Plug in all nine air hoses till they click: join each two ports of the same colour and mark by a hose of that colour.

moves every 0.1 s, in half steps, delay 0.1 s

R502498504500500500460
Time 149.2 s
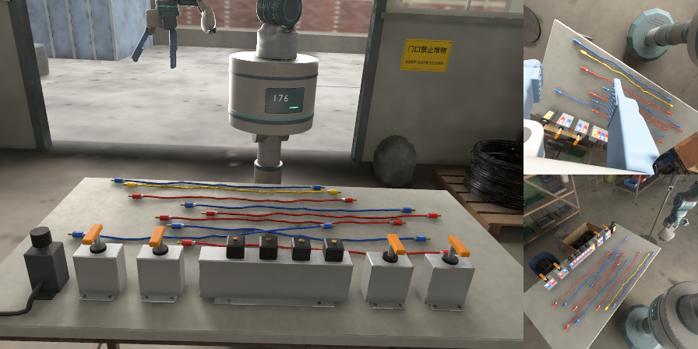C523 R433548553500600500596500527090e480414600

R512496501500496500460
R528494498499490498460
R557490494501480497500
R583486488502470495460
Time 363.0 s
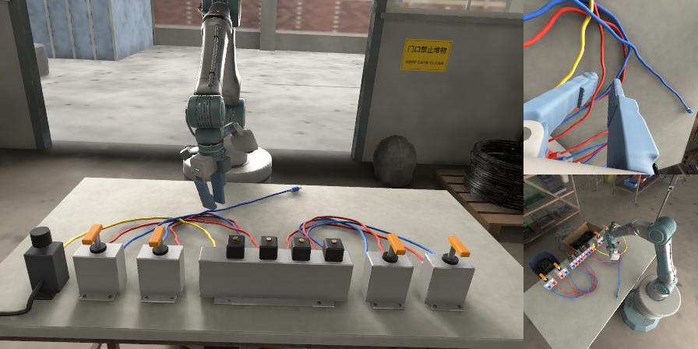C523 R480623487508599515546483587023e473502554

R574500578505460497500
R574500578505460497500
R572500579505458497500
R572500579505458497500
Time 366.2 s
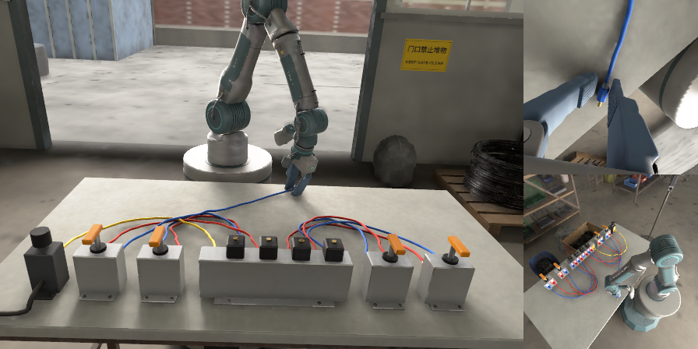C523 R529640544485596523448472581022e501500569

hold
hold
hold
hold
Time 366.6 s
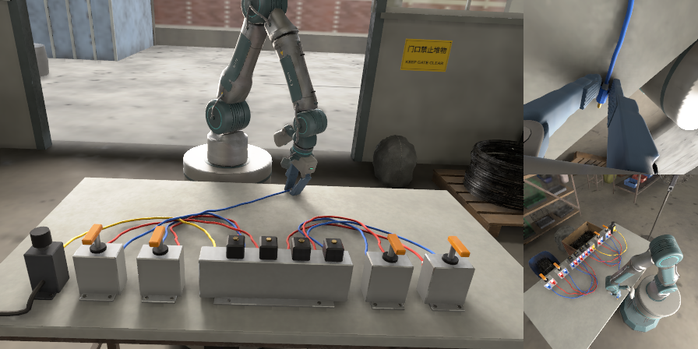C523 R529641544485596523448472581017e501501569

hold
R497502503500500500492
R497502503500500500492
R497502503500500500493
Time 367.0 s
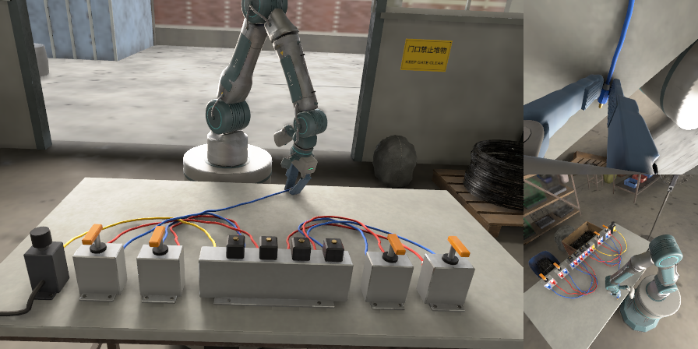C523 R529641544485596523448472581013e501501568

R497502503500500500493
R497502503500500500493
hold
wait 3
R499486503500506500500
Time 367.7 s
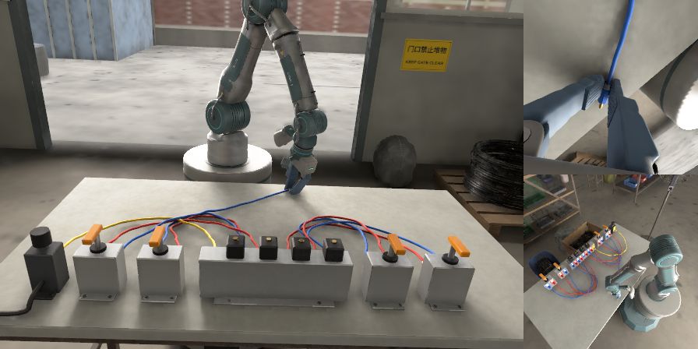C523 R529641544485596524448472581013e501501568

R499468503499512498500
R498442496497524497500
R497428488497532497500
R496436471495538498500
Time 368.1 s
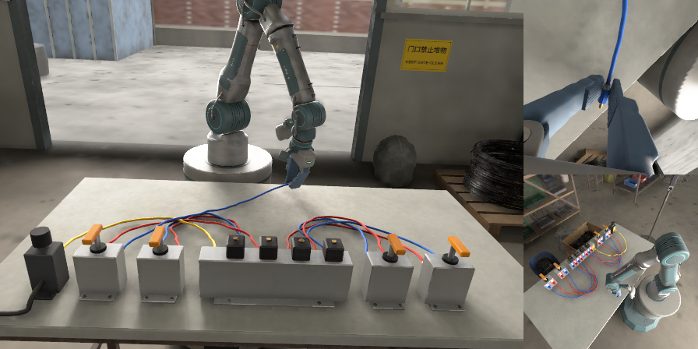C523 R529632544490597524460474588013e494497575

R494458454496540500500
R490478441496540500500
R491490432496540500500
R488496431493540499500
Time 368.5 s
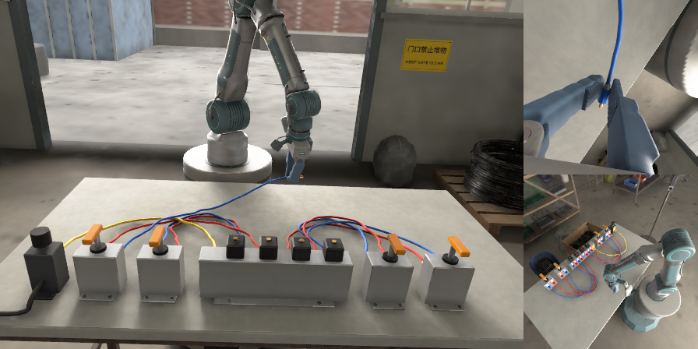C523 R528626532497597523486477596013e490497573

R487496429493540499500
R487494429493538499500
R487496429494538501500
R489496428494540501500
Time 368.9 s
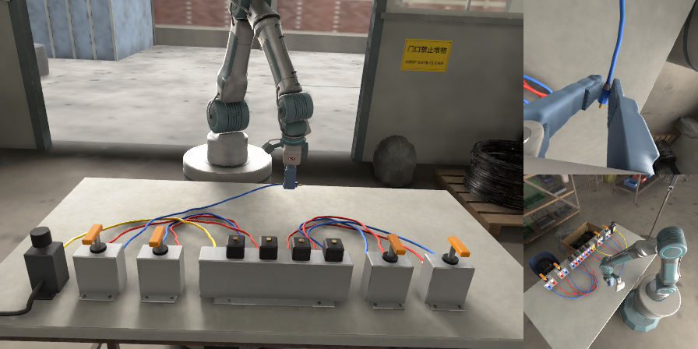C523 R526626518503598520513480597013e490498567

R489494428492540502500
R487494429493540503500
R487496429495538503500
R487496429495538503500
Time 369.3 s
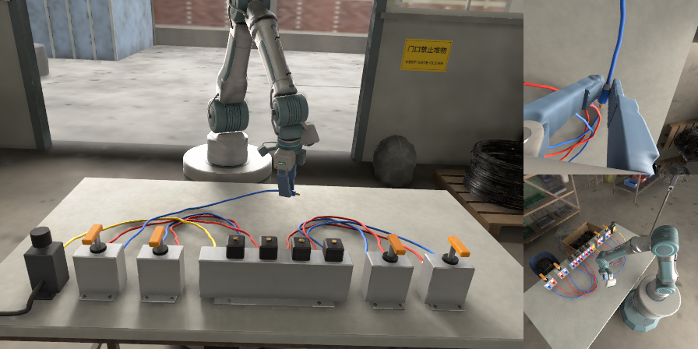C523 R524625503506599515540484590013e490501561

R486496427495540503500
R487494429493540503500
R487494429495540503500
R487494429495538503500
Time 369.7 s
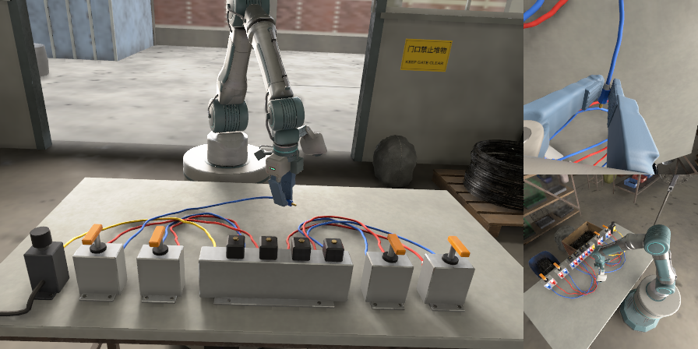C523 R522624488508599509564488576013e489504554

R485496430495538504500
R485496430495538504500
R485496430495540504500
R486494427495540504500
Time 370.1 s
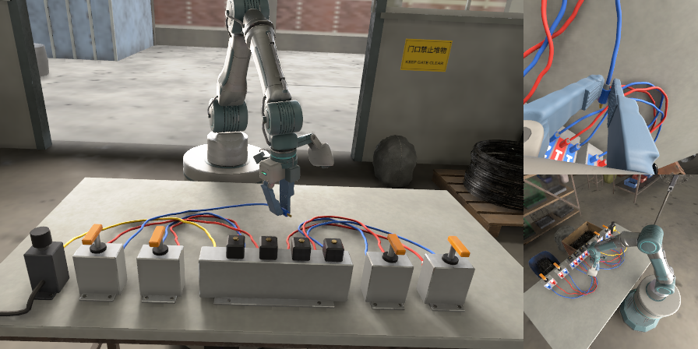C523 R519624473507600505582491556013e489508546

R487494429495540504500
R487494429495540504500
R485496430495538504500
R487498429496538506500
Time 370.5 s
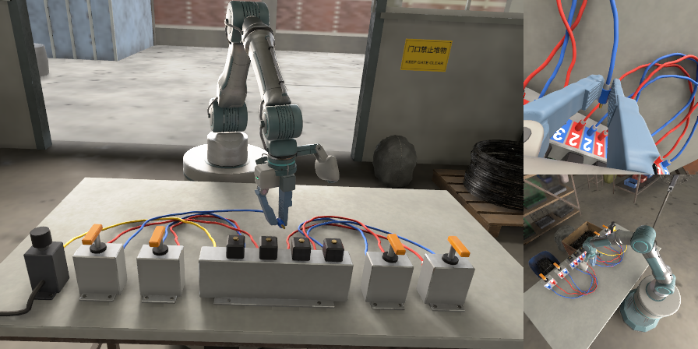C523 R517624459505600502595495532013e490514538

R487504433498538505500
R489518439498534505500
R492530449497530503500
R496536462499522503500
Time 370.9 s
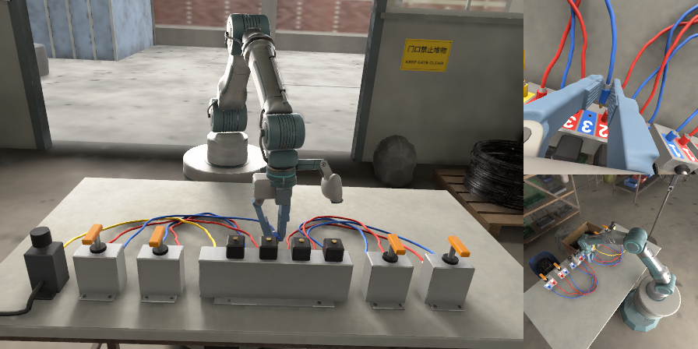C523 R515627446501600500600499508013e491522529

R497532475498516501500
R499520487498508501500
hold
hold
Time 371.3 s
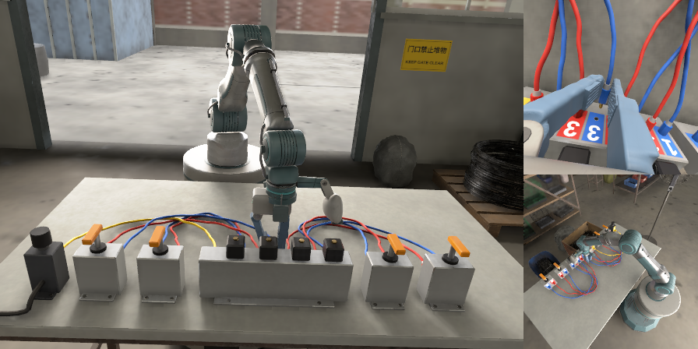C523 R515632442500600500600500500013e492526525

hold
hold
R498496490
R497496479
R496496473
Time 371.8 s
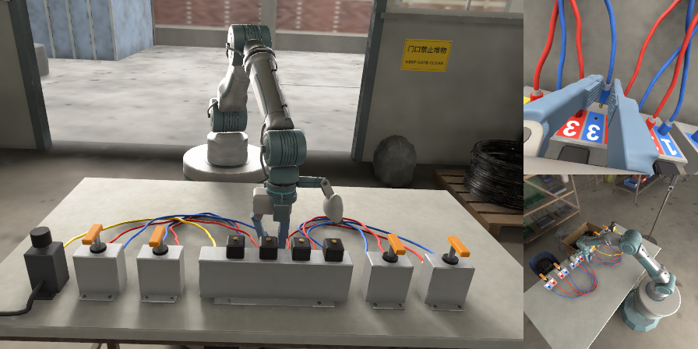C523 R515632441500600500600500501013e492527524

R497496475
R496496478
R497496479
R498496481497500499500
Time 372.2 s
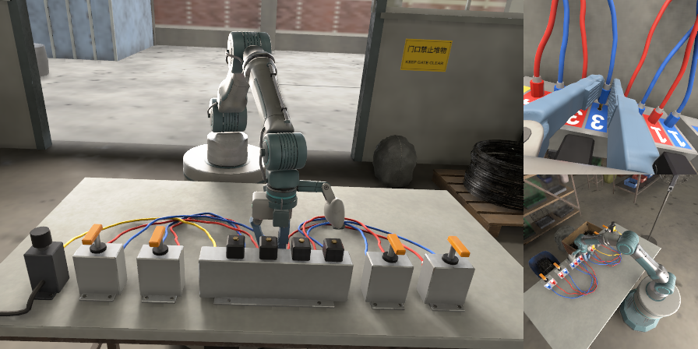C523 R514632435500600500600500501013e492531521

R499498483
R499498487
hold
hold
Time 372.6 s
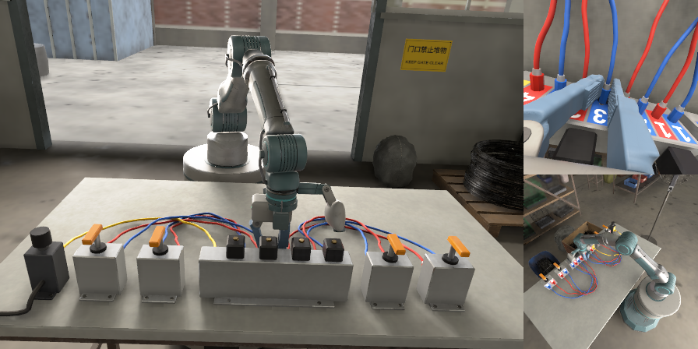C523 R515632434501600500600499500013e492532520

R500498485
R499498478
R498498472496500500500
R498498472
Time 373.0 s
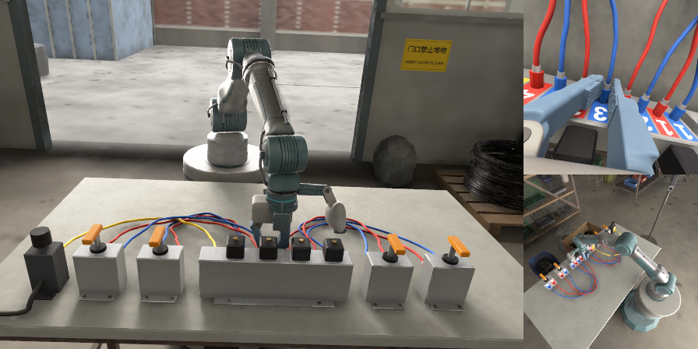C523 R515632432500600500600500500013e492534518

hold
R499500474
R499500474
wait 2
R500500487496500500500
R500498496497500499500
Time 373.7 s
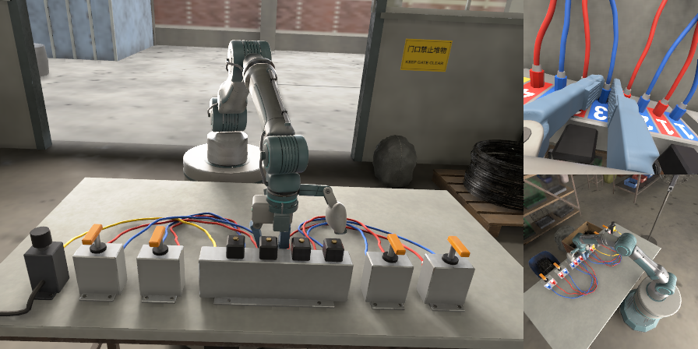C523 R515632432500600501600500500013e493535518

R499498498499500498500
R499498498499500498510
R499498498499500498503
R499496498
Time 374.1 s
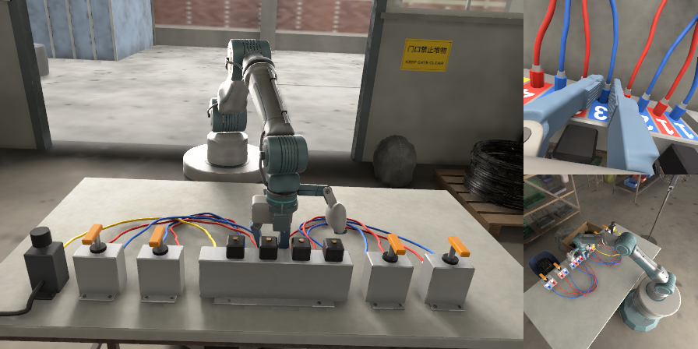C523 R515632432500600501600500500013e492534518

R499486503
R500468509
R499438522
R499418536498500501529
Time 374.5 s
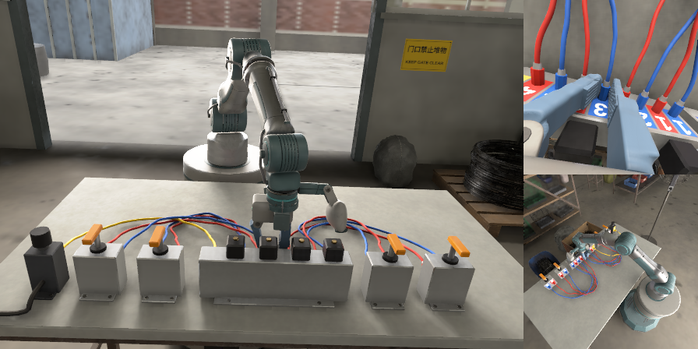C523 R515628433501600501600499500016e492531521

R498410554
R499416569
R498422578
R498424578
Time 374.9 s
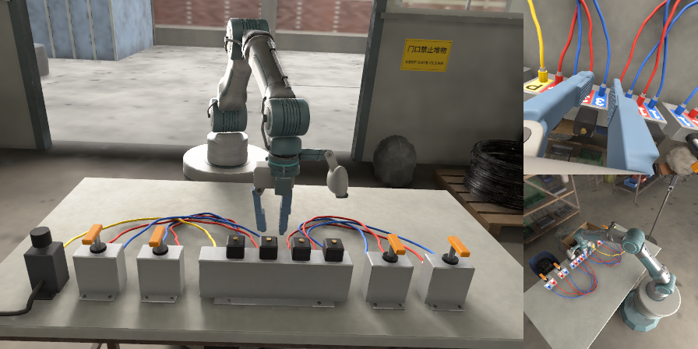C523 R515611444501600499600499500045e490517534

R498426576
R497430570
R497446556
R498464538
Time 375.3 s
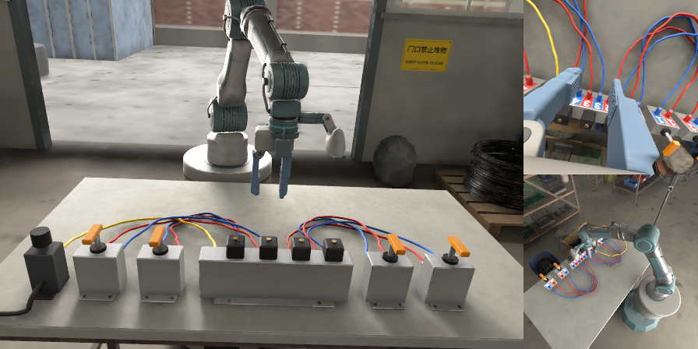C523 R514597458501600499600499500045e488507548

R498482519
R499492507500498500500
hold
hold
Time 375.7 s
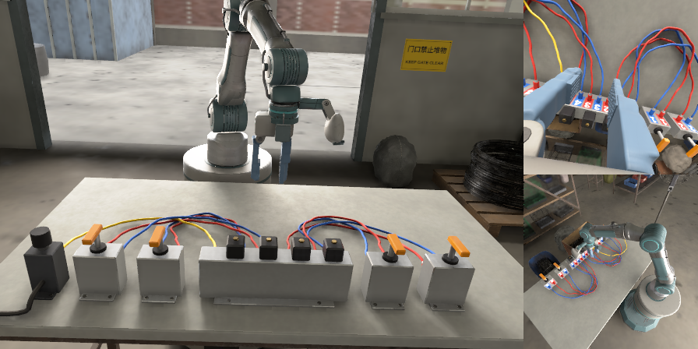C523 R514594461501600499600499501045e487505550

hold
hold
hold
hold
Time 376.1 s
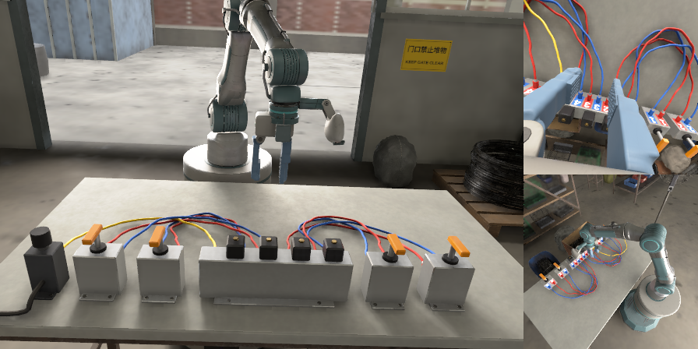C523 R514594461500600499600500501045e487505550

hold
hold
hold
hold
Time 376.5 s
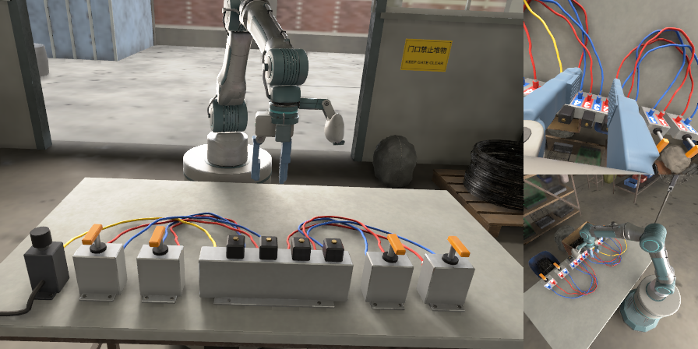C523 R514594461500600499600500501045e487505550

done
